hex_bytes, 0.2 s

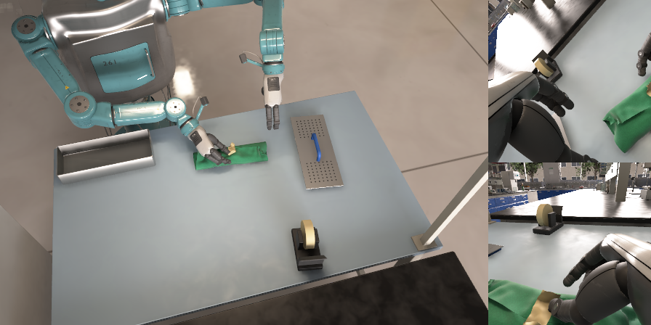R -63 1077 775, 72 69 -4, 11 -17 -98, 12, tips 17 28 124, 15 67 125, 7 44 74. L 71 962 850, 0 100 0, -11 0 99, 72, tips 15 -3 124, 22 -90 126, 4 -91 126. Base. Camera 1935, -1 82 57, 100 1 0

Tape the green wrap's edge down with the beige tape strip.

8517E2808800800800D8B7F27F87FF8008008008008008008008008008008008003E9800800800800800800800800800800800800
